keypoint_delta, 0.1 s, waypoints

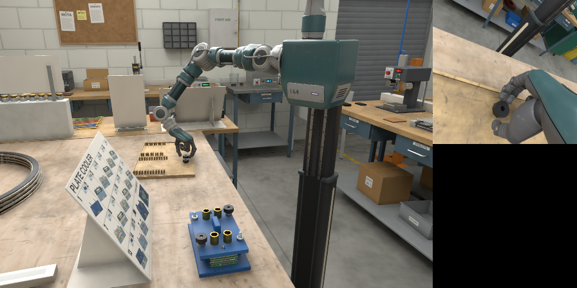R -150 514 1367, -1 100 -2, 97 1 -23, 36, tips 15 21 124, 23 72 125, 7 72 125, -10 40 66, -21 39 60. Base. Camera 545, 0 32 95, 100 0 0

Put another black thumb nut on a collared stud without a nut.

R500500500506500498495499501t500504500i500495500m500495500r500500500l500500500 B500500500
